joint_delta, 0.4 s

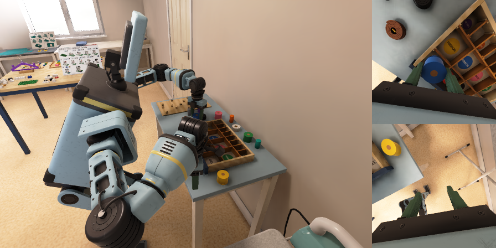R joints -48 94 100 128 102 -105 54, 362 -399 184, 1 -1 -100, -18 -98 1, 63. L joints 128 29 -93 93 96 -89 100, 541 121 113, -1 0 -100, 58 -82 -1, 52. Torso joints 328. Base. Camera 222 -852 720, 21 81 -54, 97 -26 -2

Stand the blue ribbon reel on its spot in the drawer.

R500500500500501500500500 L478323508255486500568496 B500500500
